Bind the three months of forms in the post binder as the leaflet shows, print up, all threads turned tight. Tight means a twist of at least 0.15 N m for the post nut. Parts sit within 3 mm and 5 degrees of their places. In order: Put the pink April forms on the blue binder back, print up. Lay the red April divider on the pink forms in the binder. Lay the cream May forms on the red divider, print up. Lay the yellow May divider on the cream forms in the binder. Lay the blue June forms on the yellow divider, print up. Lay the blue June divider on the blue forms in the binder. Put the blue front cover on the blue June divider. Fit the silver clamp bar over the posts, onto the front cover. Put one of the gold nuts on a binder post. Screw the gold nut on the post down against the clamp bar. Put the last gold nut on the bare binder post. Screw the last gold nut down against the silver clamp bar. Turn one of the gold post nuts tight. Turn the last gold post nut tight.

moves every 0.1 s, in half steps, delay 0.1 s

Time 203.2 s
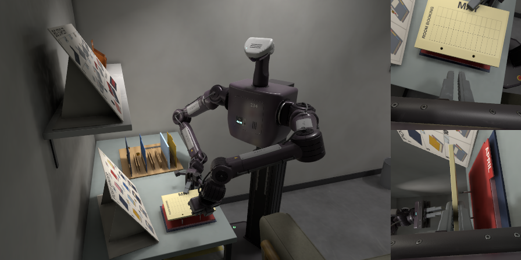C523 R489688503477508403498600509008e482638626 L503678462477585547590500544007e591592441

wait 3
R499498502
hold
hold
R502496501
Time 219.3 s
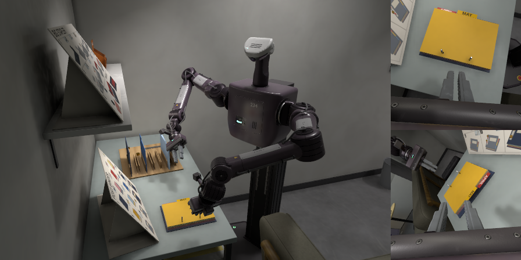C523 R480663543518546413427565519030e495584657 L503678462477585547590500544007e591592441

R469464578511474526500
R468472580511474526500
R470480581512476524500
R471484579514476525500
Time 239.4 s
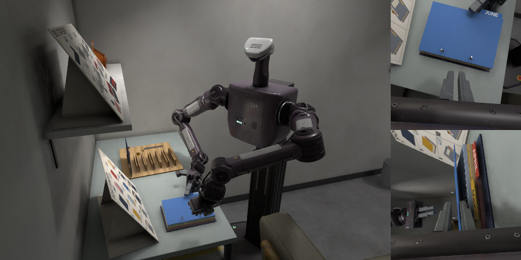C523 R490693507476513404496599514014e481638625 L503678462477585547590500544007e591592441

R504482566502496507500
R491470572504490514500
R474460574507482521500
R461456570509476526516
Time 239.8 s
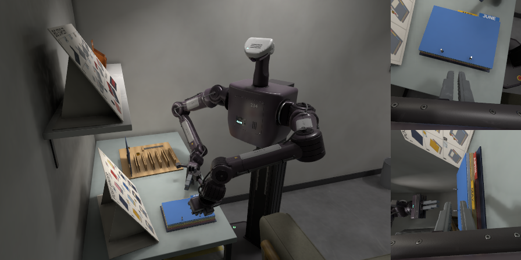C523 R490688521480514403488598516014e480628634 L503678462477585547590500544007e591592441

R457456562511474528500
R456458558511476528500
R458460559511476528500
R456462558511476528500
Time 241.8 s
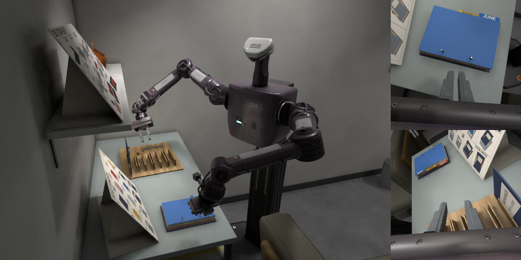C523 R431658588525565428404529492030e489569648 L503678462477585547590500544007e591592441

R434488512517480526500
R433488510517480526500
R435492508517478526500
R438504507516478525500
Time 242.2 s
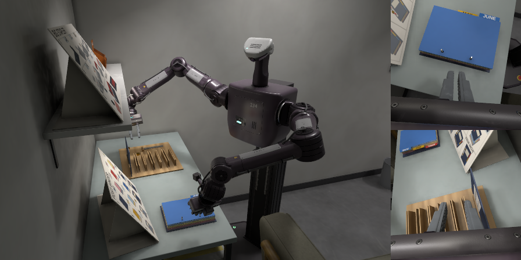C523 R415656590522578442403512479030e481565636 L503678462477585547590500544007e591592441

R441522508516482523500
R457542506511488518500
R482558503505494510500
R499556502
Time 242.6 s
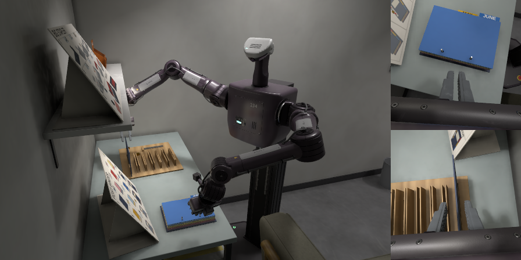C523 R404663591517586452406501467030e473567625 L503678462477585547590500544007e592592441

R506538502
R506520502
hold
hold
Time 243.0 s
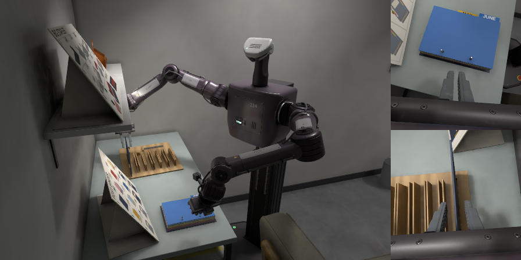C523 R404671592516586453406500467030e471572625 L503678462477585547590500544007e592592441

hold
hold
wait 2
R506496500
hold
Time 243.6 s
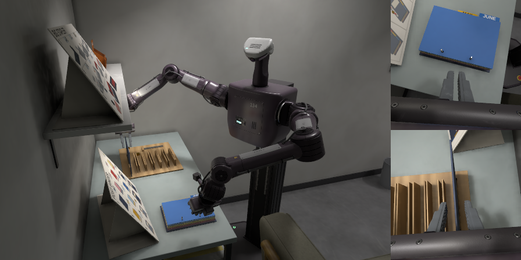C523 R404671592516586452405500467030e471572625 L503678462477585547590500544007e592592441

hold
hold
R504498501500500500470
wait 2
R504496499
hold
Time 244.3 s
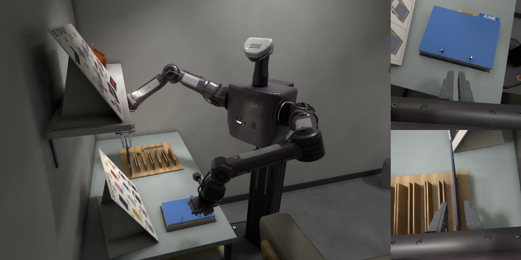C523 R404671592516586452405500467021e471572625 L503678462477585547590500544007e592592441

hold
hold
hold
R504492499498500499500
R504486499496500499500
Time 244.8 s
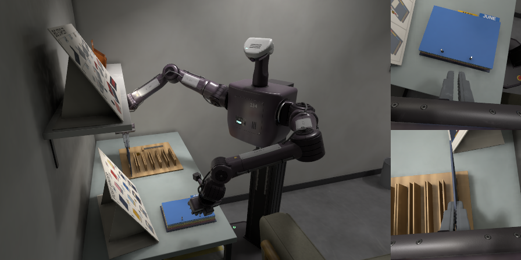C523 R404671591516586452405500467003e471572625 L503678462477585547590500544007e592592441

R504466499490500497500
R505438497483500495500
R512418487476502491500
R524410474473504486500
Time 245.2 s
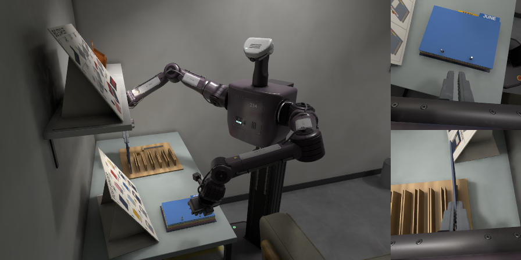C523 R404661591519581444405500468003e472572628 L503678462477585547590500544007e592592441

R542426464475510480500
R558456457481516474500
R568484453487520473500
R570496454489522474500e529512544
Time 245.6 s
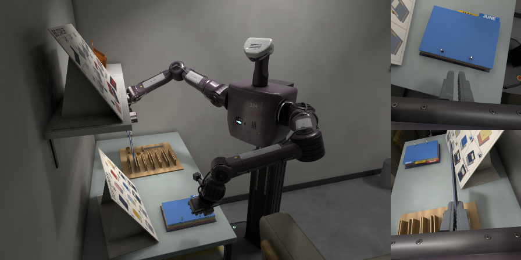C523 R413649582524567429403510476003e479571637 L503678462477585547590500544007e592592441

R569498455489522472500
R571500456489522472500
R571504456491522472500
R572504454491520472500
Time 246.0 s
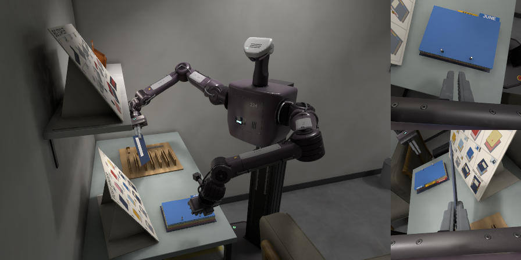C523 R428650572524556420405530492003e486574648 L503678462477585547590500544007e591592441

R570506454491520472500
R568508453491522472500
R568510453491522472500
R566510452491522472500
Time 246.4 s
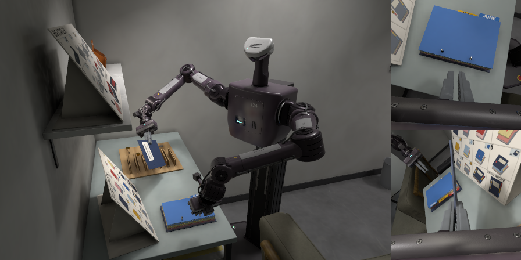C523 R443652561521545413413549505003e493578654 L503678462477585547590500544007e591592441

R564512450489522472500
R563514447489522472500
R562516443491522472500
R563518441491522472500
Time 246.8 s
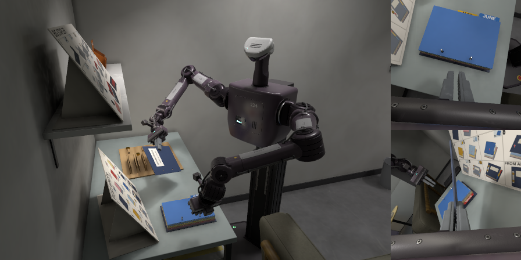C523 R456656550514535407427567514003e495580656 L503678462477585547590500544007e591592441

R561520439489522472500
R558522436489522472500
R555526431489522472500
R555530426489522472500
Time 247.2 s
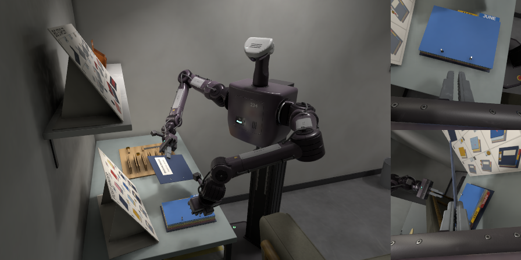C523 R469661536504526403447582520003e490587654 L503678462477585547590500544007e591592441

R553534424489522474500
R552536421489522474500
R551542425489522474500
R548548428489522474500
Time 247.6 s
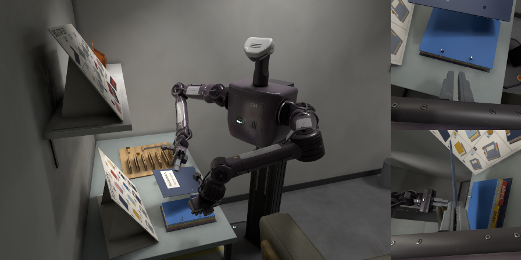C523 R480669518492518402469593519003e480604645 L503678462477585547590500544007e591592441

R544552436489522474500
R539556445491522474500
R531552459493518479500
R519542476496510486500
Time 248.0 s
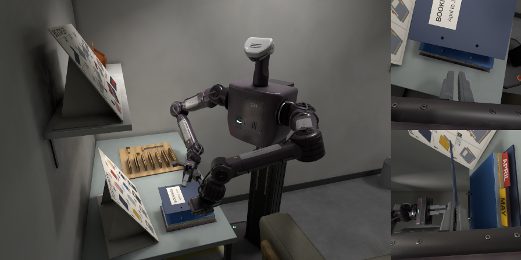C523 R488681505479513403491598516003e478628631 L503678462477585547590500544007e591592441

R509528490498504493500
R502516499
R502506501
R502502501
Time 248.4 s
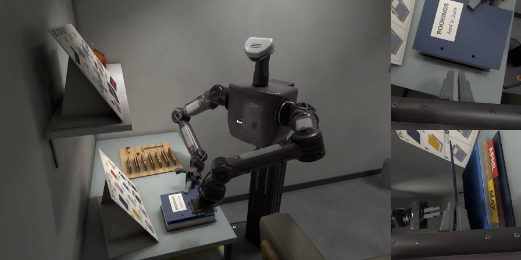C523 R490687503476513404496599515003e481636626 L503678462477585547590500544007e591592441

hold
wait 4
R499498502
hold
hold
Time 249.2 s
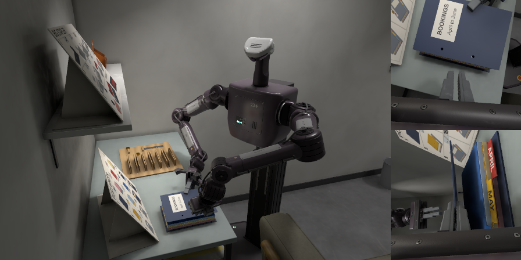C523 R490687503476513404496599515003e481636626 L503678462477585547590500544007e591592441

hold
R501500502
R501502502498502499500
hold
R502500501
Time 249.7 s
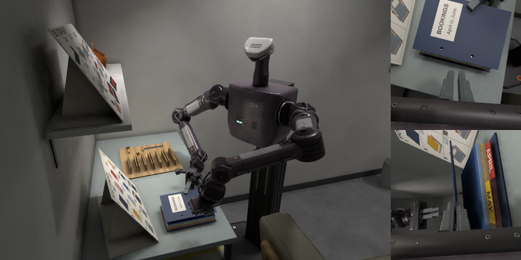C523 R489688503475513404496599514003e481636626 L503678462477585547590500544007e591592441

R500504500
R502506501
R502508501
R502514501
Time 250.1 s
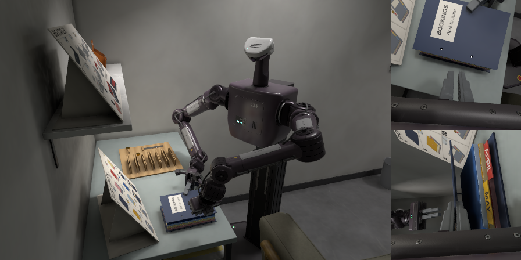C523 R489689503475513404496599514003e481637626 L503678462477585547590500544007e591592441

R502514501
R502512501
R501506502
hold
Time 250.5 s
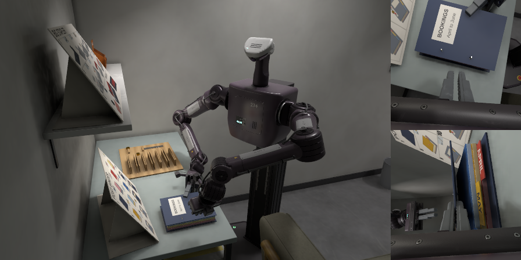C523 R489692503475513404496599514003e482639625 L503678462477585547590500544007e591592441

hold
R503498503500500500511
hold
hold
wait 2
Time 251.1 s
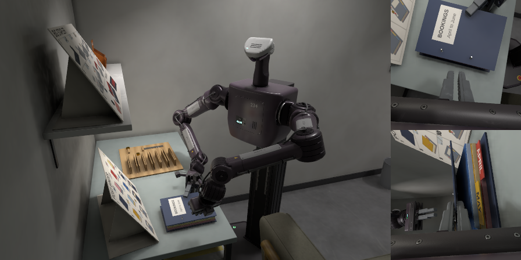C523 R489692503475513404496599514012e482639625 L503678462477585547590500544007e591592441

hold
R501500504
R503500511
R507498525
R512498539
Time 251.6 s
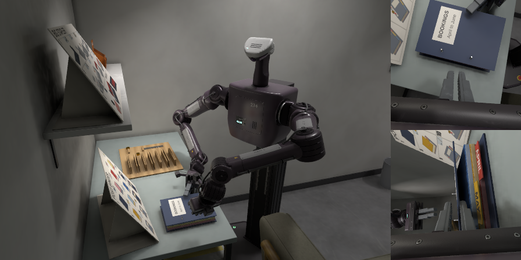C523 R489692504475513404496599514014e482639626 L503678462477585547590500544007e591592441

R508494552503500505500 L502496501
R498486566509496513500 L504494495502500501500
R477482572519492528500 L505488489504502501500
R453484568531486544500 L509482484505502504500
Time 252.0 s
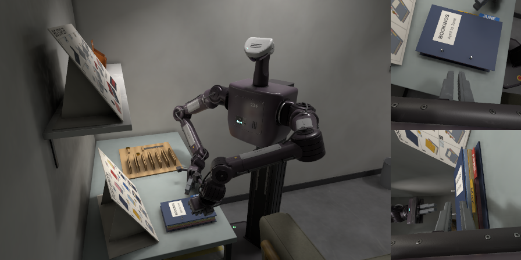C523 R490691515476515404492598517014e482632633 L503677461477585548590500544007e591592441

R437484561539484553526 L511478476505504504500
R429484557540484555500 L513474468507504504500
R430486555540482555500 L514470467509506505500
R430488555540480555500 L514468465509506505500
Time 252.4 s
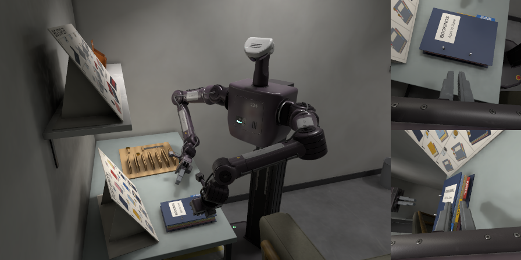C523 R477687529477532408455580539014e480611644 L505673456476582552591500542007e593590441

R433488558540480555500 L511470468508506502500
R435488565540478555500 L512478474508504502500
R442488571542474556500 L507482481505502504500
R447486576542470556500e535444525 L508486488504502501500
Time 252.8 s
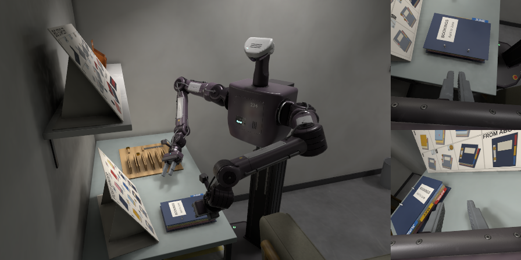C523 R462685542474549417421539548040e485594650 L507667449476578558593500538007e592587441

R453488582541468553500 L506492493502502501500
R457488590541466552500
R464490596544462550500
R469490599544460550500
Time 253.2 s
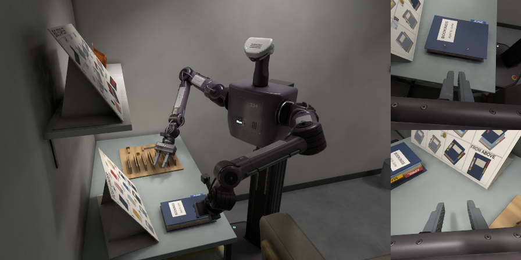C523 R451683561470563428405489531040e493581655 L508665447476576560593500537007e591586442

R474490603544460550500
R480492607544458548500
R481494609545456546500
R478498610547454545500
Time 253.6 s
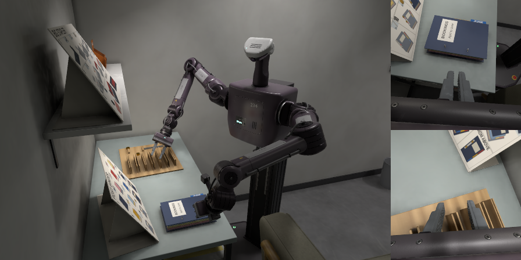C523 R445681583464573441414451491040e500568655 L508665447476576560593500537007e591586442

R478502610547450541500
R480508611548448537500
R481512609548448535500 L502498501
R479516608551448533500
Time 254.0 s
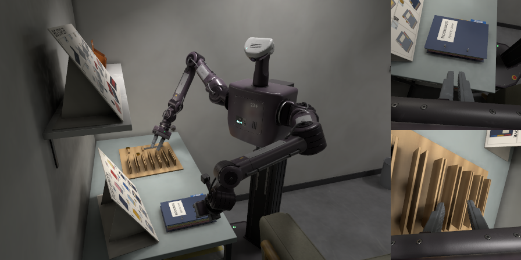C523 R440681608460580455444440443040e502559652 L508665447476576560593500537007e591587442

R479522608552446530500
R480528605552446528500 L504498499
R481534601550448529500
R480540598549448531500
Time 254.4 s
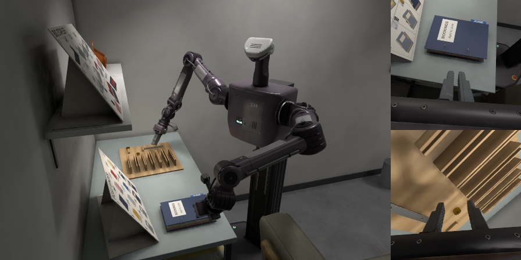C523 R435687632457585470487461409040e498559648 L508665447476576560593500537007e591586442

R480544590543452531500
R483548572534460527500
R490542547522474519500
R498528520510488509500
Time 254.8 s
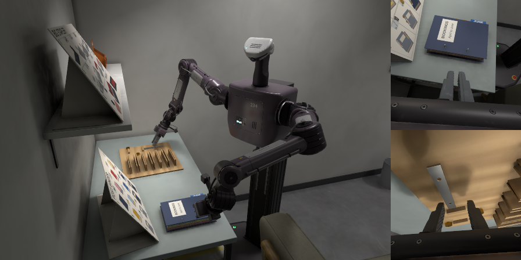C523 R430697651447583480527494404040e491569649 L508665447476577560593500537007e591586442

R503514505503496503500
hold
hold
hold
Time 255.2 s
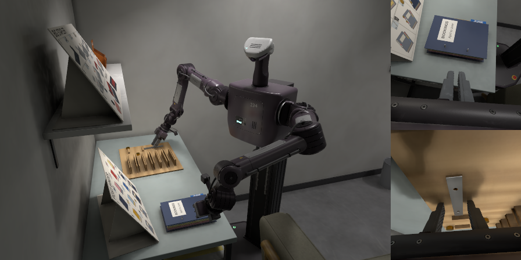C523 R430701654445581480533499405040e489574650 L508665447476576560593500537007e591586442

hold
R501500498501500502500
R501500496
R502502494
R501502496
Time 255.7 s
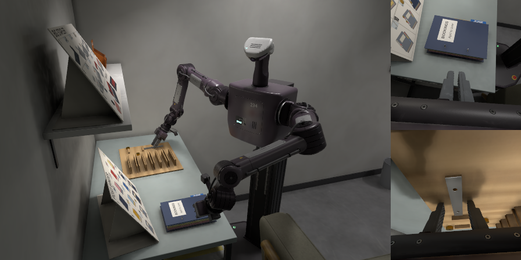C523 R429701653444581481532500405040e489574650 L508665447476576560593500537007e591586442

hold
hold
R502498499500500500460
hold
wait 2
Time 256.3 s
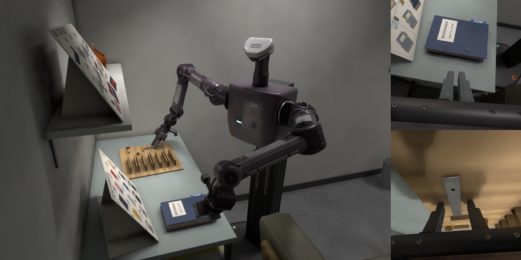C523 R429702653444581481532500405040e489575650 L508665447476576560593500537007e591586442

hold
hold
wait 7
R504498499
hold
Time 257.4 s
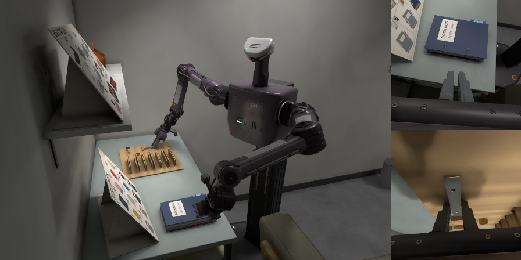C523 R429702653444581481532500405019e489575650 L508665447476576560593500537007e591586442

hold
hold
R502494501
R502486499
R506476487
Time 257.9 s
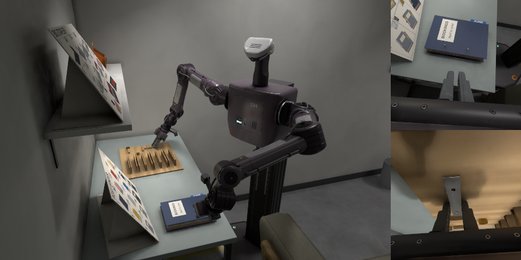C523 R429702653444581481532500405019e489574650 L508665447476576560593500537007e591586442

R510466474500502500500
R519456447499504498500
R527452422497504497500
R530456411497506497500
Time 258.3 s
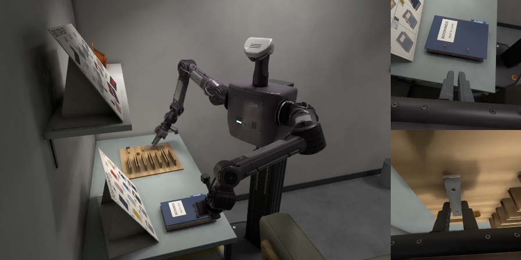C523 R431695646445581482531499405019e491567648 L508665447476577560593500537007e591586442

R531460407497506497500e523458492
R530464405499504498500e523466494
R530468403497504495500
R532472403497506495500
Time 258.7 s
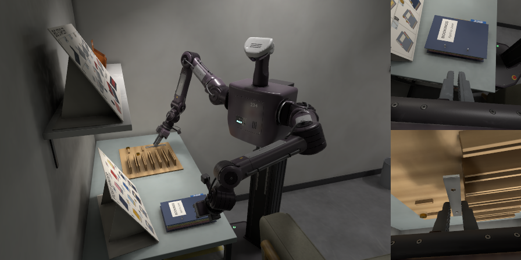C523 R437686626446582483527497404019e496556646 L508665447476576560593500537007e591586442

R532472403497506497500
R532476403497506497500
R535478402497504495500
R535482400495504494500
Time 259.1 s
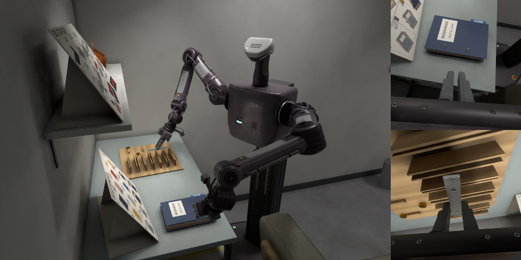C523 R444681604448583483522494403019e498553645 L508665447476576560593500537007e591586442

R535486400495502494500
R537490400495502494500
R539494401495502494500
R539498401495500494500
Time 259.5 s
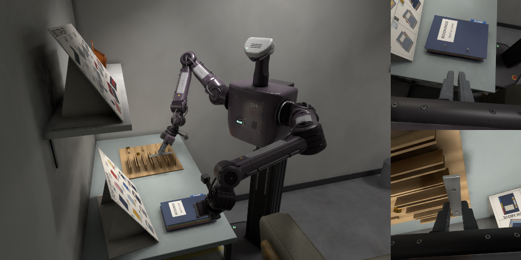C523 R451678582451585482520490402019e493561647 L508665447476576560593500537007e591586442

R539502403495498494500
R533506414495498494500
R530508425495498494500
R534514425495496494500e480678448
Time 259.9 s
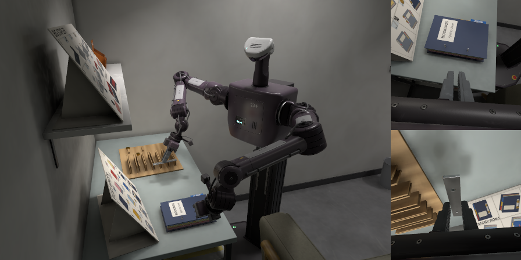C523 R459678561455586478520486403019e482592647 L508665447476576560593500537007e591586442

R540520412495494494500e477650421
R543522402495492494500e473608400
R547522401495494494500e469572393
R547520403497494497500e466544388
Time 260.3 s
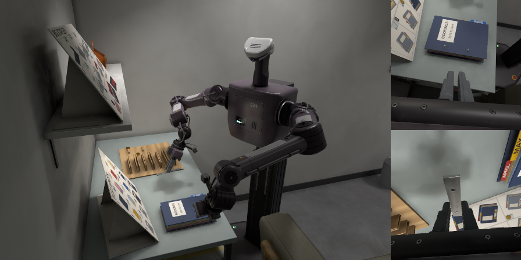C523 R466682542460587473523481405019e477623632 L508665447476576560593500537007e591586442

R543516408498494499500e463510385
R542510414e458478380
R539506422501496502500e461454374
R536502427503496503500e472444375
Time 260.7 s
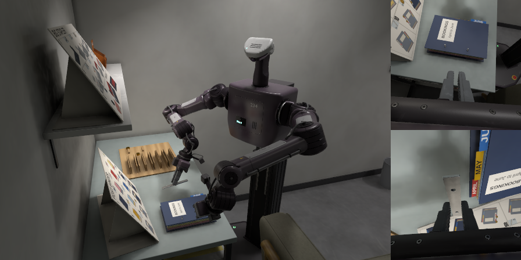C523 R475686521462587470526479406019e468626607 L508665447476576560593500537007e591586442

R536498425505498506500e484430360
R539496422506500508500e504414343
R539492417509500511500e531408336
R540488412510500515500e562414337
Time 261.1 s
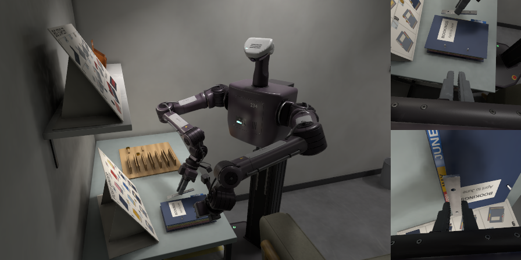C523 R483687504458587472528483406019e465611576 L508665447476576560593500537007e591586442

R543490410512502516500e584428347
R544496413512502516500e604446366 Le491502502
R540506426508500515500e601468396
R530514448505500510500e581488430
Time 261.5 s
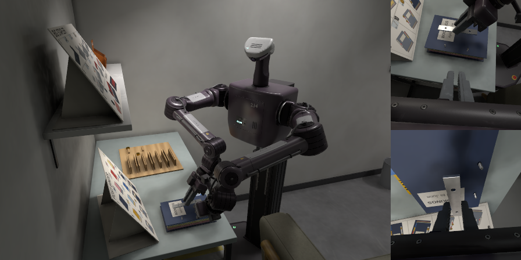C523 R491686484448583481528496404019e482595543 L508665446476576560593500537007e592586442

R517518471503500505500e553496461
R505516491e528494481
R502510501
R501504502
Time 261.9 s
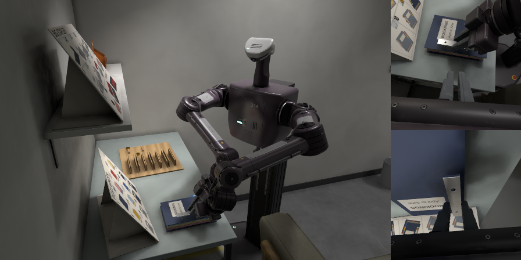C523 R495689475443581484528500404019e495592532 L508665446476576560593500537007e591586442

hold
R501498502
hold
hold
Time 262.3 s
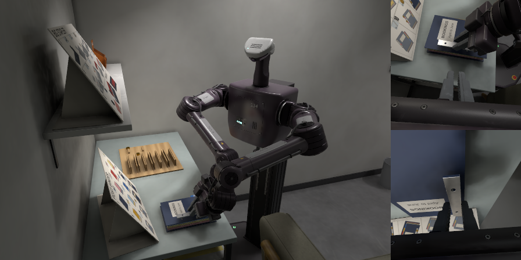C523 R495690475444581483528500404019e495592532 L508665446476576560593500537007e592586442

hold
R498498506
hold
R498498506
R499498504
